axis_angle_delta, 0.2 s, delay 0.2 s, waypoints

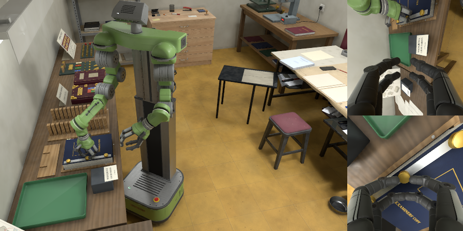R 456 -118 49, -5 0 -100, 7 -100 0, 17, tips 18 -18 130, 18 16 130, -18 5 128, -18 -6 127. L 471 185 278, 46 -59 -67, -41 52 -75, 20, tips 18 18 147, 18 -18 146, -18 -18 146, -18 18 147. Base. Camera 1285 895 1208, -72 -38 -58, -46 89 -1

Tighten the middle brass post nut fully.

right position: 0.1 -0.2 -0.2; rotation: -0.01 0.04 1.00 9.6; gripper: 2.2; thumb: 0.0 -0.3 0.0; index: 0.0 0.2 0.0; middle: 0.0 0.3 0.1; ring: 0.0 -0.3 0.1
left position: 0.0 0.0 0.0; rotation: -0.67 -0.74 -0.08 0.1; gripper: 2.0; thumb: 0.0 0.0 0.0; index: 0.0 0.0 0.1; middle: 0.0 0.0 0.1; ring: 0.0 0.1 0.0
base: 0.0 0.0 0.0
